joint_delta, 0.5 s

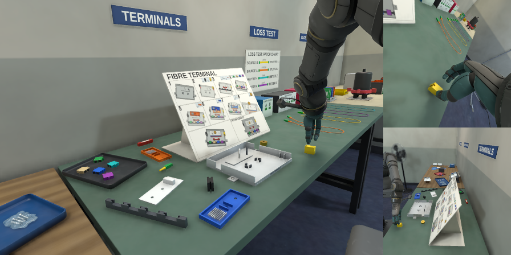R joints 41 47 -24 81 -15 26 53, 318 -513 51, 0 0 -100, -8 -100 0, 31, tips 13 18 104, 20 61 105, 5 61 105. Torso joints 472. Base. Camera 174 239 292, 63 -73 -27, -76 -65 -5

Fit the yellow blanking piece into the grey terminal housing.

R517529512504502453486486t500508500i500494501m500494501
